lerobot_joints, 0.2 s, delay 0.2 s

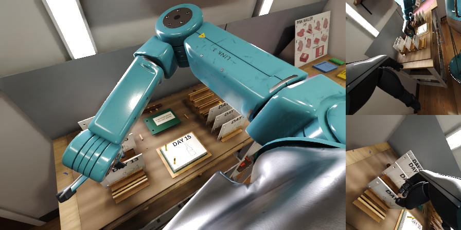R joints 102 16 -113 125 59 -95 121, 382 -82 953, -10 -16 -98, 98 -21 -7, 14, tips 15 32 124, 21 61 125, 4 61 125. L joints 59 94 -52 124 114 -59 -36, 361 331 1055, 0 0 -100, -49 87 0, 96, tips 15 12 123, 21 -106 124, 4 -106 125. Torso joints 336. Base. Head -42 48. Camera 116 -53 1391, 50 -45 -74, -67 -74 0
{"right_j1.pos": 102.5, "right_j2.pos": 15.7, "right_j3.pos": -113.2, "right_j4.pos": 124.5, "right_j5.pos": 59.4, "right_j6.pos": -94.7, "right_j7.pos": 120.8, "right_grip.pos": 14, "right_thumb_x.pos": 15.3, "right_thumb_y.pos": 32.4, "right_thumb_z.pos": 124.3, "right_index_x.pos": 20.8, "right_index_y.pos": 61.1, "right_index_z.pos": 125.3, "right_middle_x.pos": 4.0, "right_middle_y.pos": 61.1, "right_middle_z.pos": 125.5, "left_j1.pos": 59.5, "left_j2.pos": 94.4, "left_j3.pos": -52.1, "left_j4.pos": 123.6, "left_j5.pos": 113.8, "left_j6.pos": -58.5, "left_j7.pos": -36.4, "left_grip.pos": 100, "left_thumb_x.pos": 15.2, "left_thumb_y.pos": 12.0, "left_thumb_z.pos": 123.1, "left_index_x.pos": 21.2, "left_index_y.pos": -105.7, "left_index_z.pos": 124.2, "left_middle_x.pos": 4.1, "left_middle_y.pos": -106.2, "left_middle_z.pos": 125.3, "t1.pos": 336.0, "forward.pos": 0.0, "left.pos": 0.0, "turn_left.pos": 0.0, "pan.pos": -42.3, "tilt.pos": 47.6}

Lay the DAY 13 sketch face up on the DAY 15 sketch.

{"right_j1.pos": 99.1, "right_j2.pos": 12.5, "right_j3.pos": -116.8, "right_j4.pos": 123.7, "right_j5.pos": 52.8, "right_j6.pos": -96.1, "right_j7.pos": 125.1, "right_grip.pos": 14, "right_thumb_x.pos": 15.4, "right_thumb_y.pos": 32.4, "right_thumb_z.pos": 124.3, "right_index_x.pos": 20.8, "right_index_y.pos": 61.2, "right_index_z.pos": 125.3, "right_middle_x.pos": 3.3, "right_middle_y.pos": 60.7, "right_middle_z.pos": 124.9, "left_j1.pos": 59.5, "left_j2.pos": 94.4, "left_j3.pos": -52.1, "left_j4.pos": 123.6, "left_j5.pos": 113.9, "left_j6.pos": -58.5, "left_j7.pos": -36.4, "left_grip.pos": 100, "left_thumb_x.pos": 15.2, "left_thumb_y.pos": 12.0, "left_thumb_z.pos": 123.1, "left_index_x.pos": 21.2, "left_index_y.pos": -105.7, "left_index_z.pos": 124.2, "left_middle_x.pos": 4.1, "left_middle_y.pos": -106.2, "left_middle_z.pos": 125.3, "t1.pos": 335.9, "forward.pos": 0.0, "left.pos": 0.0, "turn_left.pos": 0.0, "pan.pos": -42.3, "tilt.pos": 47.6}
